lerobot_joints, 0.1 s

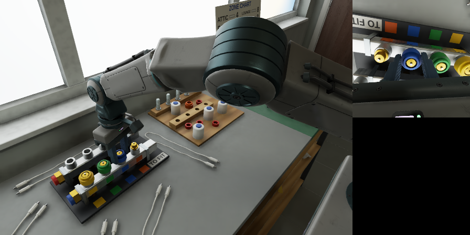R joints -44 63 -38 67 39 62 168, 649 277 91, 0 0 -100, -28 96 0, 36. Torso joints 555. Base. Camera 189 502 571, 58 -58 -58, -71 -70 0
{"j1.pos": -44.4, "j2.pos": 63.0, "j3.pos": -38.3, "j4.pos": 67.0, "j5.pos": 38.7, "j6.pos": 62.2, "j7.pos": 167.8, "grip.pos": 33, "t1.pos": 555.1, "forward.pos": 0.0, "left.pos": 0.0, "turn_left.pos": 0.0}

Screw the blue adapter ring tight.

{"j1.pos": -44.5, "j2.pos": 62.8, "j3.pos": -38.1, "j4.pos": 67.2, "j5.pos": 38.6, "j6.pos": 62.0, "j7.pos": 167.3, "grip.pos": 47, "t1.pos": 555.1, "forward.pos": -0.1, "left.pos": 0.0, "turn_left.pos": 0.0}
